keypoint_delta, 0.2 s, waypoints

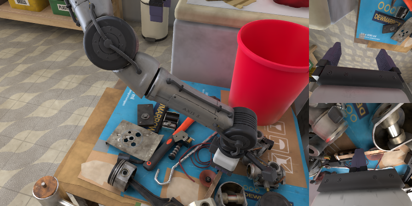R 188 599 322, 0 100 0, -55 0 -84, 0. L 20 350 733, 0 100 0, -28 0 -96, 94. Base. Camera 639, 0 73 68, 100 0 0

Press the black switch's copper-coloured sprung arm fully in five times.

R502486499499500500499500500 L500500499 B500500500
